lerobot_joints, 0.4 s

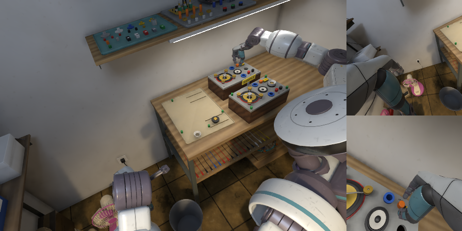R joints 138 73 -94 79 78 -63 26, 827 -665 145, 1 3 -100, 95 -31 0, 18, tips 21 31 153, 23 85 155, 9 55 89. L joints 38 82 41 129 88 -99 33, 513 456 293, 0 0 -100, -100 0 0, 119, tips 21 14 152, 30 -130 154, 6 -130 154. Torso joints 270. Base. Camera 130 503 944, 59 -42 -69, -69 -71 -16
{"right_j1.pos": 137.7, "right_j2.pos": 73.4, "right_j3.pos": -93.5, "right_j4.pos": 78.5, "right_j5.pos": 77.9, "right_j6.pos": -63.3, "right_j7.pos": 26.2, "right_grip.pos": 15, "right_thumb_x.pos": 20.7, "right_thumb_y.pos": 31.3, "right_thumb_z.pos": 152.9, "right_index_x.pos": 22.7, "right_index_y.pos": 85.0, "right_index_z.pos": 155.1, "right_middle_x.pos": 8.7, "right_middle_y.pos": 55.0, "right_middle_z.pos": 89.5, "left_j1.pos": 38.2, "left_j2.pos": 81.7, "left_j3.pos": 41.3, "left_j4.pos": 128.8, "left_j5.pos": 88.2, "left_j6.pos": -98.6, "left_j7.pos": 33.5, "left_grip.pos": 100, "left_thumb_x.pos": 21.4, "left_thumb_y.pos": 13.5, "left_thumb_z.pos": 151.9, "left_index_x.pos": 29.9, "left_index_y.pos": -129.6, "left_index_z.pos": 153.6, "left_middle_x.pos": 5.8, "left_middle_y.pos": -130.1, "left_middle_z.pos": 154.5, "t1.pos": 270.1, "forward.pos": 0.0, "left.pos": 0.0, "turn_left.pos": 0.0}

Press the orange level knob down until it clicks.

{"right_j1.pos": 138.6, "right_j2.pos": 76.3, "right_j3.pos": -92.6, "right_j4.pos": 84.0, "right_j5.pos": 75.4, "right_j6.pos": -65.9, "right_j7.pos": 28.2, "right_grip.pos": 15, "right_thumb_x.pos": 20.9, "right_thumb_y.pos": 31.1, "right_thumb_z.pos": 152.9, "right_index_x.pos": 22.5, "right_index_y.pos": 85.2, "right_index_z.pos": 155.0, "right_middle_x.pos": 8.8, "right_middle_y.pos": 54.7, "right_middle_z.pos": 93.1, "left_j1.pos": 38.2, "left_j2.pos": 81.6, "left_j3.pos": 41.3, "left_j4.pos": 128.9, "left_j5.pos": 88.2, "left_j6.pos": -98.6, "left_j7.pos": 33.5, "left_grip.pos": 100, "left_thumb_x.pos": 21.4, "left_thumb_y.pos": 13.5, "left_thumb_z.pos": 151.9, "left_index_x.pos": 29.9, "left_index_y.pos": -129.6, "left_index_z.pos": 153.6, "left_middle_x.pos": 5.8, "left_middle_y.pos": -130.1, "left_middle_z.pos": 154.5, "t1.pos": 270.1, "forward.pos": -0.1, "left.pos": 0.0, "turn_left.pos": 0.0}
